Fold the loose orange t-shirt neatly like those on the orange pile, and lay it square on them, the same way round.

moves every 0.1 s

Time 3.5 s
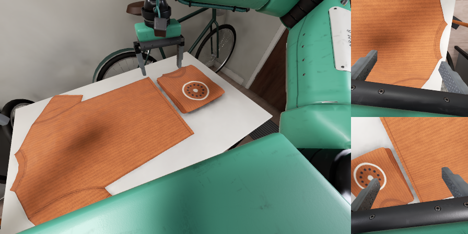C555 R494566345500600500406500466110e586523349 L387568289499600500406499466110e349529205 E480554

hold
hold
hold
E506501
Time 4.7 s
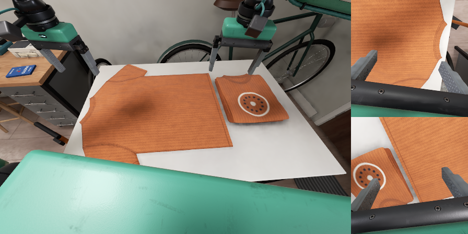C556 R549565337500600500401500516110e632522296 L430568340500600500401499516110e356529284 E509556

hold
hold
hold
hold
R501504505500503500497 L501503507500503500497
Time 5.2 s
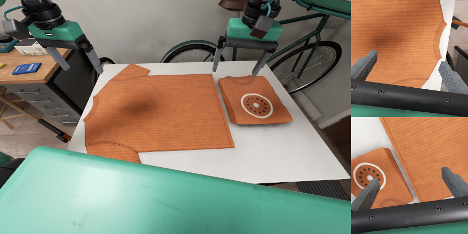C556 R551565336500600500402500518109e633522294 L431568341500600500402500518110e356529286 E510556

R502509513500507500493 L501508515500507500493
R503512518500509500500 L501512521500509500500
R503514520500511500495 L501513523500511500495
R503514521500512500500 L500513525500512500500
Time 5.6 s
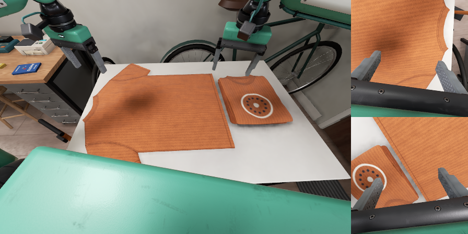C556 R552571345500600500405500532098e632525296 L431573351500600500405500532098e359528291 E510556

R503515523501513500495 L501514528501512500495
R503517526501514500500 L501516531501513500500e513494519
R503519528501514500494 L501517532501515500494e514495520
R504520529500515500500 L501518535501516500500e515497522
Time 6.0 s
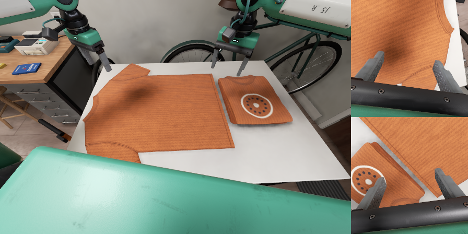C556 R553579357500600500414500551087e628528301 L432581365500600500414500552087e363526298 E510556

R504520530500516500493 L501519536500516500493e517498524
R504521531501516500500 L501520537500516500500
R504522532501517500494e486509513 L501520538501516500494
R504522533501517500500 L501520538501517500500
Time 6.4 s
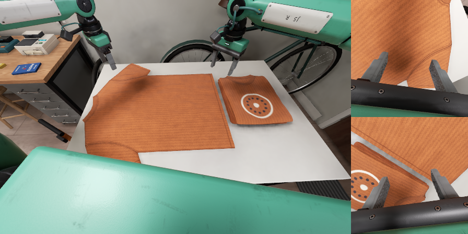C556 R554589371500600500430501571074e623532306 L432590382500600499430500571074e371527308 E510556

R504521533501517500493 L501520538501517500493
R504522533501518500500 L501521539501518500500
R504521532501517500494 L501520539501517500494e526508528
R504521532501517500500 L501519538501517500500e528507527
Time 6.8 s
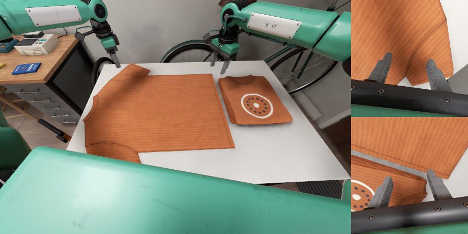C556 R556599386500600500451500587061e615537312 L432600399500600499451501587061e380530319 E510556

R504520531501516500495 L501518537501516500495
R503519529501515500500 L501518534501515500500
R503518528501515500495 L500517533501515501495
R503517527501514500500 L501515531501514501500
